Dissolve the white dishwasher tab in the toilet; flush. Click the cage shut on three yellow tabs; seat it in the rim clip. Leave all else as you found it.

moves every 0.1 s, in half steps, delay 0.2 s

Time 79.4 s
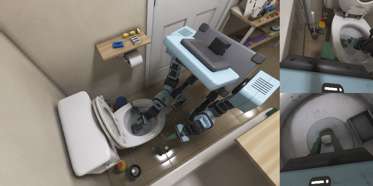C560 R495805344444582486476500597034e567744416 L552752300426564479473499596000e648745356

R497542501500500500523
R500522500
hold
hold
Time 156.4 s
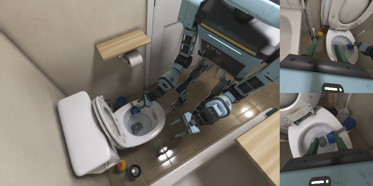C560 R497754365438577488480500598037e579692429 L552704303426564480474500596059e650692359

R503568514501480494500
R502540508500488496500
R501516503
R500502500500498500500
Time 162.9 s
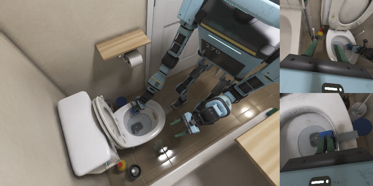C560 R486784368447580472453500588007e555687423 L552704303426564480474500596059e650692359

hold
hold
R500504500
R500502500500502500513
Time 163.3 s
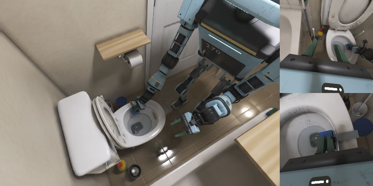C560 R486784368447580472453500588007e555686422 L552704303426564480474500596059e650692359

hold
hold
hold
hold
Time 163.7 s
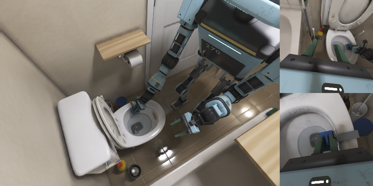C560 R486784367447580472454500589019e555687422 L552704303426564480474500596059e650692359

hold
R499476502
R501450503
R503432502500502500500
R505424503500506500540
R509412501500516500540
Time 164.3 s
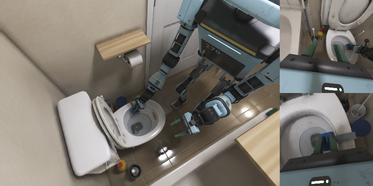C560 R486775368447580473455500589020e560690431 L552704303426564480474500597059e650692359

R515402502499530502540
R516406505499534502535
R512426507501528503500
R507454504501518503500
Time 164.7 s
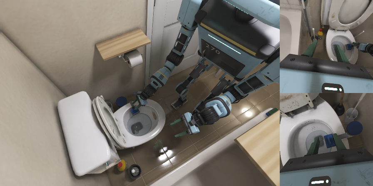C560 R489757368443579480468501595061e572692433 L552704303426564480474500596059e650692359

R503484502
hold
R498500499
hold
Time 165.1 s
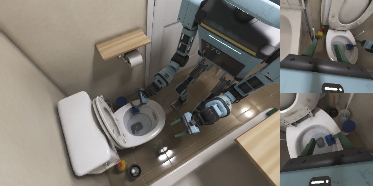C560 R490749368440579486478500598075e576692432 L552704303426564480474500596059e650692359

hold
hold
hold
hold
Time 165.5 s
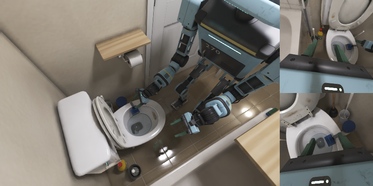C560 R490749368440579486478500598075e576692431 L552704303426564480474500596059e650692359

hold
hold
hold
hold
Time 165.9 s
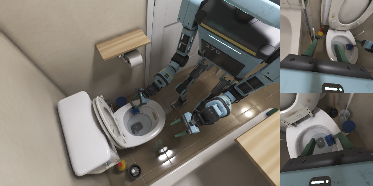C560 R490749368440579486478500598075e576692431 L552704303426564480474500596059e650692359

done
